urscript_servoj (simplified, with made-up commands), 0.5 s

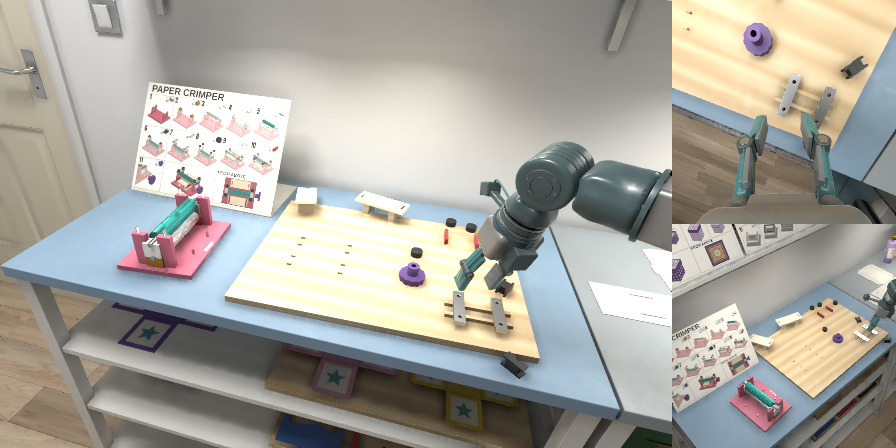R joints 34 89 140 138 -7 -73 35, 704 -464 120, 17 -25 -95, -92 -39 -6, 43. Torso joints 635. Base. Camera 834 96 529, 17 -84 -52, -97 -23 5
servoj([0.5853, 1.5598, 0.140, 0.138, -0.1180, -1.2743, 0.6120])
rq_move(141)
set_torso([0.635])
set_base([0.000, 0.000, 0.0000])

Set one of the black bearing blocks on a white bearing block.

servoj([0.5669, 1.4660, 0.078, 0.076, -0.1609, -0.9539, 0.4219])
rq_move(178)
